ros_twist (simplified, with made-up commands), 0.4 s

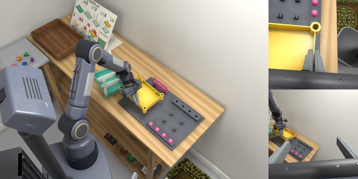R 301 -158 447, 60 80 -7, 74 -52 43, 110. L 404 379 123, 23 -45 -87, -89 -46 1, 3. Base. Camera 174 -429 1327, 16 59 -79, 97 -26 0

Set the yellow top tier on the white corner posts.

right_twist: {linear: {x: -0.001, y: -0.001, z: 0.000}, angular: {x: 0.00, y: 0.00, z: 0.00}}
right_gripper: {position: 0.110}
left_twist: {linear: {x: -0.046, y: 0.086, z: 0.196}, angular: {x: -0.01, y: -0.01, z: -0.14}}
left_gripper: {position: 0.000}
cmd_vel: {linear: {x: 0.000, y: 0.000}, angular: {z: 0.000}}
